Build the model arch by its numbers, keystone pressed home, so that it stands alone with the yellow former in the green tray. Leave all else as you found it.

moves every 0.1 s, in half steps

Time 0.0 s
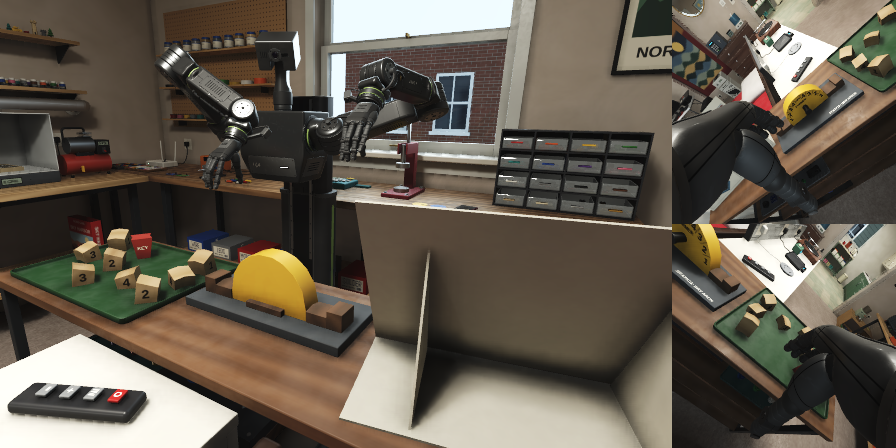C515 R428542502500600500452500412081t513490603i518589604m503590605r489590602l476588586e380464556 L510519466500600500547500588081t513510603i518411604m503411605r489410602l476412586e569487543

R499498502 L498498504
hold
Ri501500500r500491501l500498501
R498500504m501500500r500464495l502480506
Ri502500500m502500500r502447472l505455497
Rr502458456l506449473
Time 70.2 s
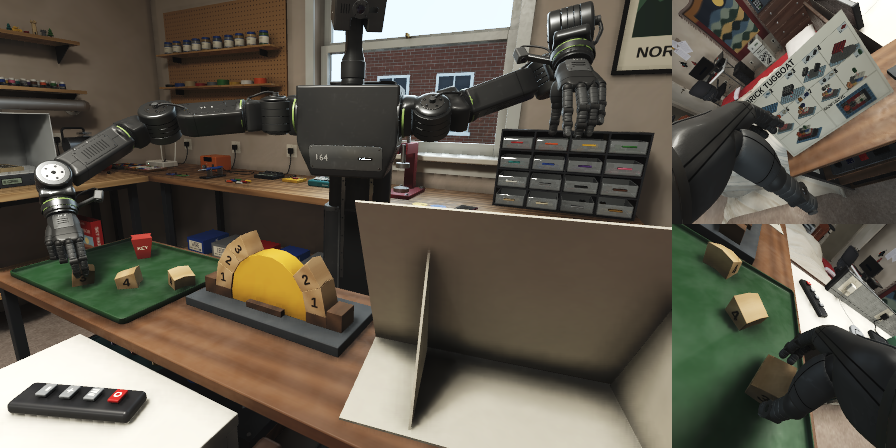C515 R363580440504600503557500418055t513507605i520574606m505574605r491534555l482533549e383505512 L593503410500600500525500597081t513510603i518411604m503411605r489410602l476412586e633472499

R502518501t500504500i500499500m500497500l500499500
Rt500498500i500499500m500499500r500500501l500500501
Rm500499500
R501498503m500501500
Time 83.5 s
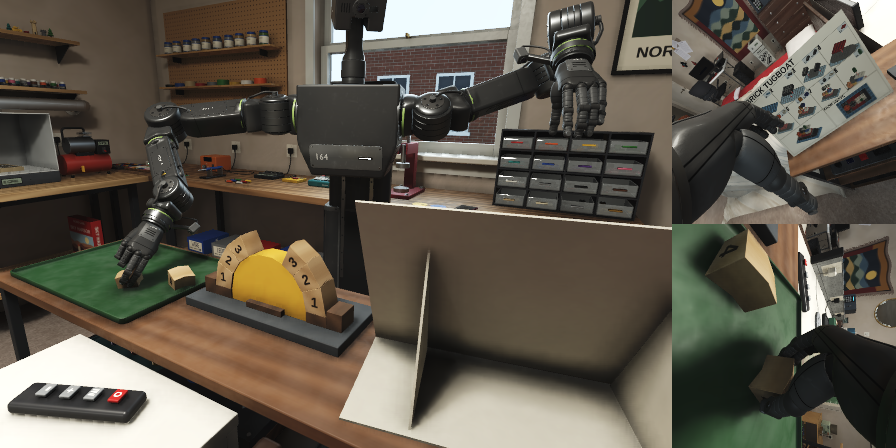C515 R391583437447584487523500403040t513509605i520562606m506562606r491534556l482533550e382505523 L593503410500600500525500597081t513510603i518411604m503411605r489410602l476412586e633471499

R499496502t501511499i499500499l501500498
R499488502t500511499i499496499m499496499l501500498
R502474501t500509499i500494499r500500498l501500498
R504458500
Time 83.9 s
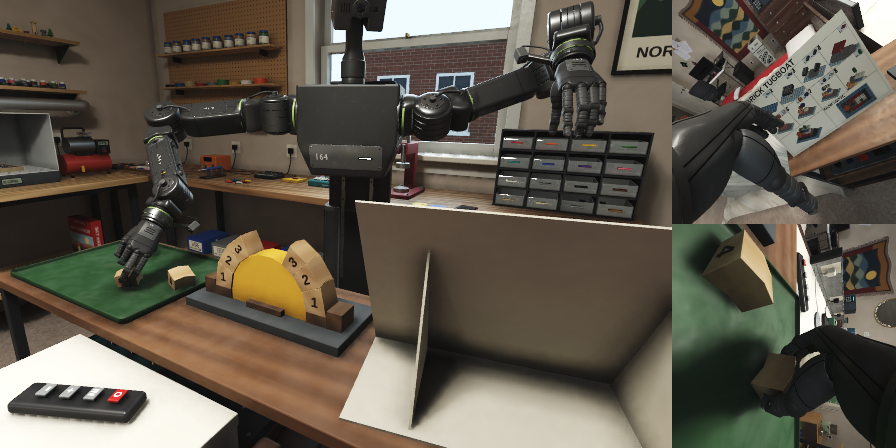C515 R391581437447584487523500403040t513512604i520565605m505565605r492534553l483533547e382505524 L593503410500600500525500597081t513510603i518411604m503410605r489410602l476412586e633471499

R520442494503504495500
R543426485502508486500i499495500r500500498l500500498
R564418478505516476500
R581418470506520470500
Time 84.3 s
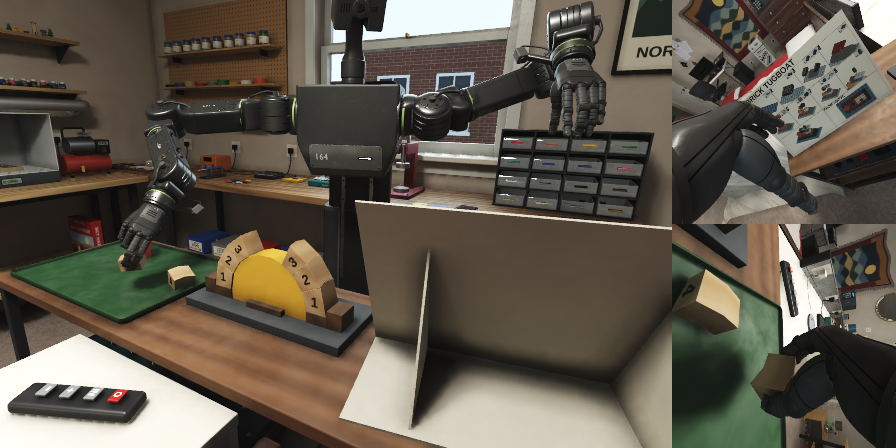C515 R396571435452587490519500402040t513512604i520564606m505564605r492534550l482533545e382502524 L593503410500600500525500597081t513510603i518411604m503411605r489410602l476412586e633471499

R591424468507524463500e504480442
R596430466506526461500r500501499l500501499e504474436
R597434465504526460500
R599438465501526461500
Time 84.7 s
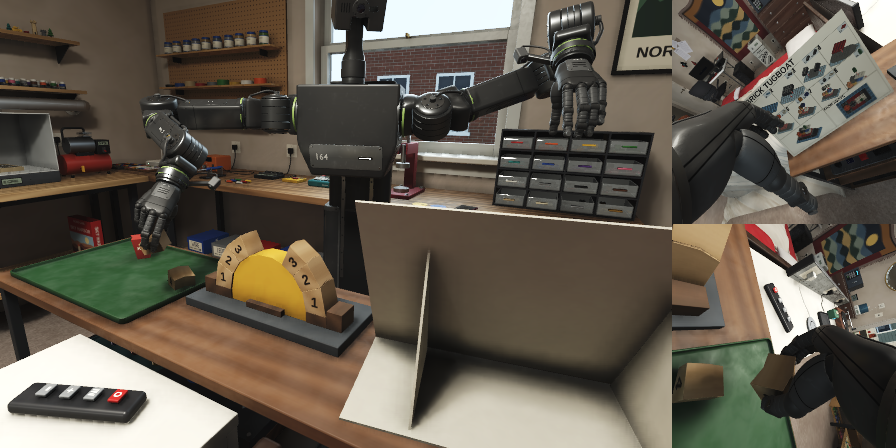C515 R412559429471596499504500400040t513512604i520564606m505564605r492534549l482534544e382499514 L593503410500600500525500597081t513510603i518411604m503410605r489410602l476412586e633471499

R601442466499526460500
R601446466498528459500r500501499
R601448465496528458500
R603450465495526460500
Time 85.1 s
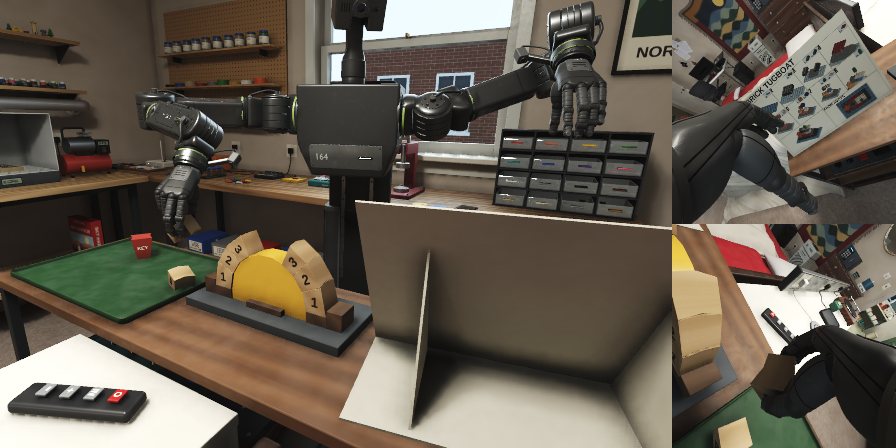C515 R429551423493600500489500401040t513512604i520564606m505564605r492535548l482534544e385497503 L593503410500600500525500597081t513510603i518411604m503411605r489410602l476412586e633471499

R603452465493526459500e526490433
R605454466492526461500e529490432
R605458466490526460500e533492432
R608462465488526461500
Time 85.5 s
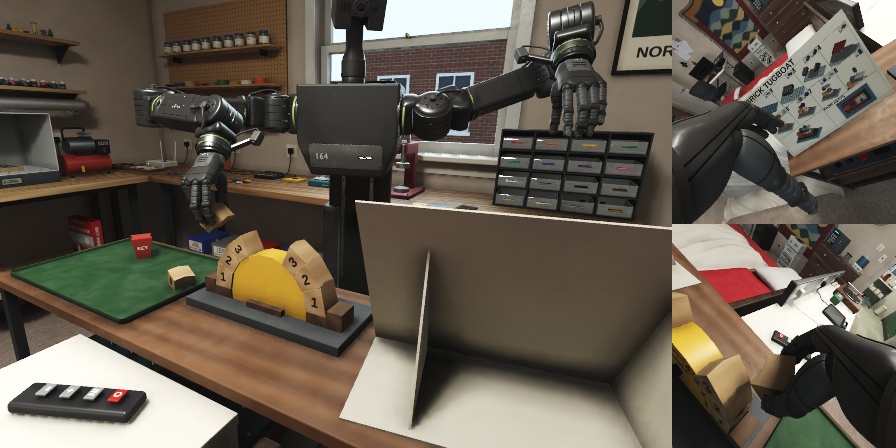C515 R447543417515599496474500403040t513512604i520564606m505564605r492535548l482534544e389495492 L593503410500600500525500597081t513510603i518411604m503411605r489410602l476412586e633471499

R608470465488526461500
R610480464485528462500
R608498465485526462500
R604524468484526464500e549544435
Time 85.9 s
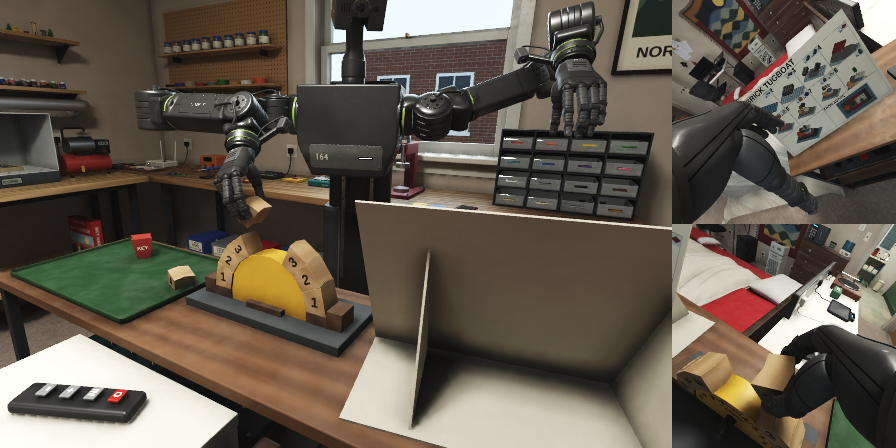C515 R466539410534593485459500409040t513512604i520564606m505564605r492535548l482534544e396498480 L593503410500600500525500597081t513510603i518411604m503411605r489410602l476412586e633471499

R585544476485520471500e545552448
R556556485489514481500e534550466
R530552492e517540484
Re511524492
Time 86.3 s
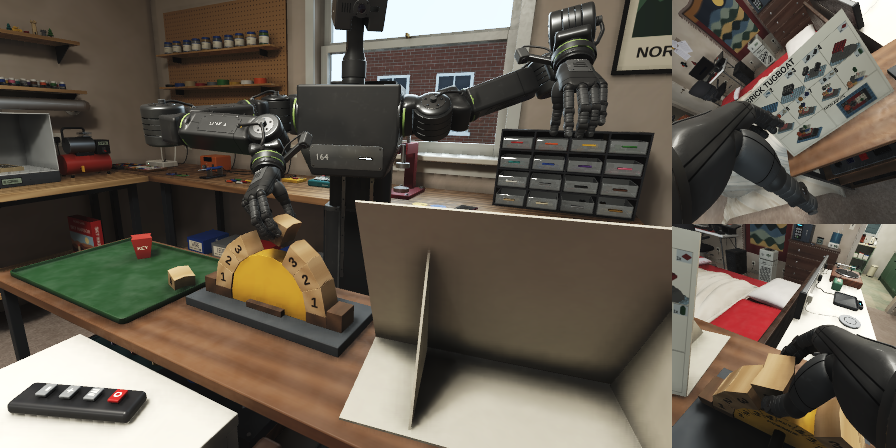C515 R477547406544586475451500413040t513512604i520564606m505564605r492535548l482534544e402506473 L594503410500600500525500597081t513510603i518411604m503411605r489410602l476412586e633471499

hold
hold
hold
Rt499509499m501496499
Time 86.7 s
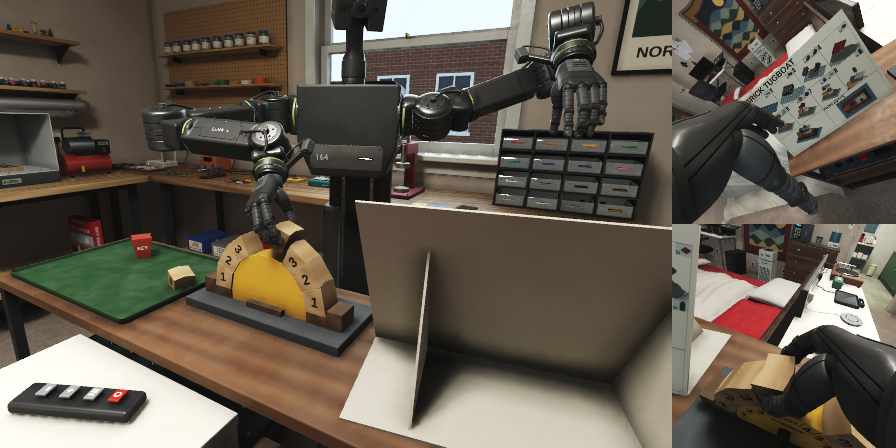C515 R478549406544586475451500413040t513512604i520564606m505564605r492535548l482534544e403507473 L593503410500600500525500597081t513510603i518411604m503411605r489410602l476412586e633471499

hold
hold
R496500503
hold
R496500503t502508499
